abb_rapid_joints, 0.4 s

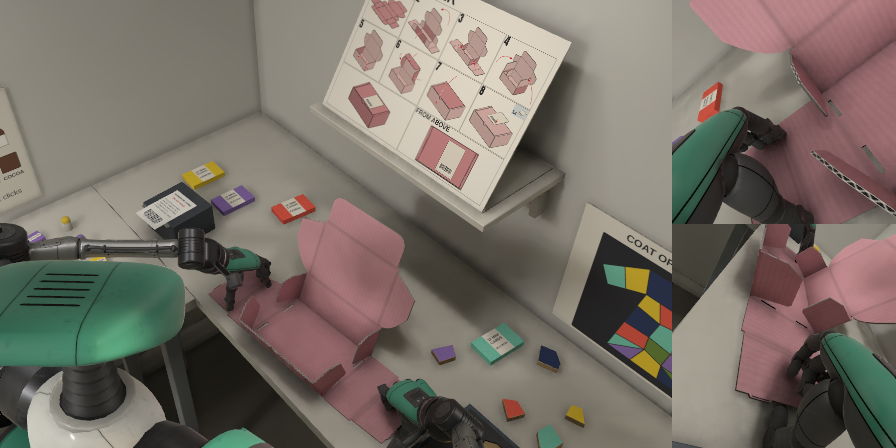R joints 93 71 -112 105 126 -28 -62, 470 -204 799, 9 16 -98, 41 89 18, 21, tips 16 22 105, 17 73 108, 6 43 74, -10 40 66, -22 39 60. L joints 70 60 -78 108 46 -53 47, 545 210 816, 1 0 -100, -98 18 -1, 85, tips 14 2 125, 21 -97 127, 4 -98 125, -12 -99 122, -27 -99 105. Torso joints 224. Base. Camera -201 -534 1972, 60 42 -68, 57 -82 0
T_ROB_R: MoveAbsJ [93.1,70.6,-112.0,105.0,126.2,-28.3,-62.5], vmax, fine, tool0;
T_ROB_R: g_MoveTo 21.2;
T_ROB_R: Set_thumb [16.3,21.6,105.4];
T_ROB_R: Set_index [16.5,72.7,107.7];
T_ROB_R: Set_middle [6.0,43.0,74.3];
T_ROB_R: Set_ring [-9.8,40.1,66.2];
T_ROB_R: Set_little [-21.7,39.1,59.5];
T_ROB_L: MoveAbsJ [69.5,60.5,-77.6,107.6,46.0,-53.4,47.2], vmax, fine, tool0;
T_ROB_L: g_MoveTo 84.6;
T_ROB_L: Set_thumb [14.1,2.3,125.1];
T_ROB_L: Set_index [20.7,-96.5,127.0];
T_ROB_L: Set_middle [3.5,-98.1,124.8];
T_ROB_L: Set_ring [-12.2,-98.8,122.0];
T_ROB_L: Set_little [-27.4,-99.0,105.1];
Set_torso [223.7];
Set_base [0.0,0.0,0.0];

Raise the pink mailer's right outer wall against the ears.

T_ROB_R: MoveAbsJ [91.8,69.5,-111.8,103.6,127.3,-27.9,-64.0], vmax, fine, tool0;
T_ROB_R: g_MoveTo 22.1;
T_ROB_R: Set_thumb [16.7,20.2,106.4];
T_ROB_R: Set_index [16.2,72.7,107.6];
T_ROB_R: Set_middle [5.9,43.0,74.4];
T_ROB_R: Set_ring [-9.9,40.2,65.8];
T_ROB_R: Set_little [-21.3,38.4,59.5];
T_ROB_L: MoveAbsJ [68.9,59.9,-78.1,106.5,45.5,-52.6,47.3], vmax, fine, tool0;
T_ROB_L: g_MoveTo 64.0;
T_ROB_L: Set_thumb [15.3,-12.3,125.5];
T_ROB_L: Set_index [20.7,-93.6,127.0];
T_ROB_L: Set_middle [4.2,-93.7,125.2];
T_ROB_L: Set_ring [-12.3,-98.6,122.0];
T_ROB_L: Set_little [-27.3,-99.0,105.1];
Set_torso [222.5];
Set_base [-0.1,0.0,0.0];
